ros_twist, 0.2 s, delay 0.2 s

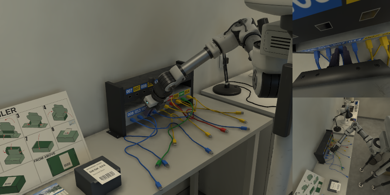R 819 1 847, 58 1 -82, 2 -100 0, 13. Camera -183 848 1457, 71 -60 -38, -65 -76 -3

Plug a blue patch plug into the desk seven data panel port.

twist: {linear: {x: -0.008, y: 0.001, z: 0.008}, angular: {x: 0.00, y: 0.00, z: 0.00}}
gripper: {position: 0.024}
